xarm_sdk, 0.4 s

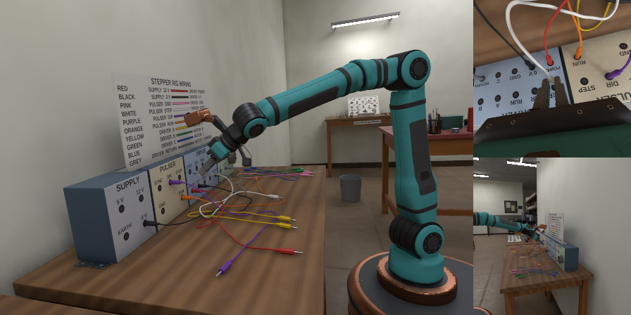R 617 504 113, 71 23 -67, -30 95 0, 11. Camera 3 1161 310, 58 -80 -18, -81 -57 -9
arm.set_servo_cartesian([617.0, 504.0, 113.3, 180.0, 48.2, -162.5])
arm.set_gripper_position(85)

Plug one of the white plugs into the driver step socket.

arm.set_servo_cartesian([622.6, 505.2, 118.6, 180.5, 47.8, -161.5])
arm.set_gripper_position(0)
